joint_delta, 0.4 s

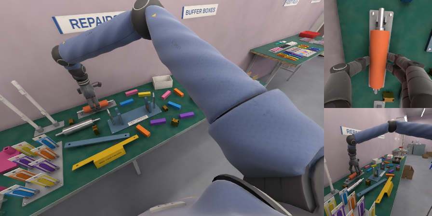R joints 106 -3 -119 72 -66 23 -24, 850 169 796, 0 0 -100, -98 -18 0, 38, tips 0 -31 176, 15 30 178, -15 30 178. Torso joints 552. Base. Camera 133 -31 1370, 66 -26 -71, -36 -93 0

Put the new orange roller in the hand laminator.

R513503507503491509499484t500528489i500476492m500476492 B500500500
